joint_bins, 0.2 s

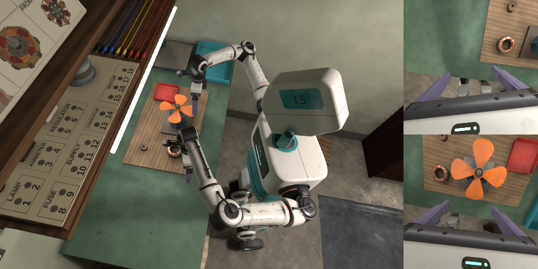R joints 141 74 -122 111 -70 101 -131, 371 -372 1093, -1 3 -100, -23 -97 -3, 128. L joints 109 8 -91 82 109 -94 75, 440 -18 1081, 0 0 -100, 0 -100 0, 128. Torso joints 388. Base. Camera 484 462 2103, -10 -53 -84, -99 9 6

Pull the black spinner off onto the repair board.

139 125 117 127 127 127 129 255 128 128 128 128 128 128 128 255 127 128 128 128
